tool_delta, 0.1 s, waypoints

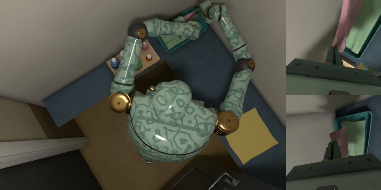R 319 1282 686, -32 81 49, 44 58 -68, 4. L 179 1280 596, -32 81 49, 44 59 -68, 4. Base. Camera 1472, 1 99 16, 100 -1 0

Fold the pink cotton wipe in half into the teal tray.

R499477530511500500503 L500479531511500500496
